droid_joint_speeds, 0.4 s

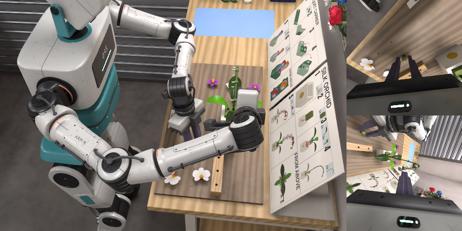R joints 95 38 -75 57 139 -84 24, 580 -124 339, -1 87 -50, 0 50 87, 0. L joints 73 4 -83 93 63 -90 57, 434 -83 44, 19 -11 -97, 49 87 0, 28. Torso joints 379. Base. Camera 549 -896 1149, -15 64 -75, 99 16 -6

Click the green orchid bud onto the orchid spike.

[0.00, 0.00, 0.00, 0.00, 0.00, 0.00, 0.00, 1.00, -0.03, 0.00, -0.02, -0.01, -0.03, 0.03, 0.00, 0.78, 0.000, 0.000, 0.000, 0.000]
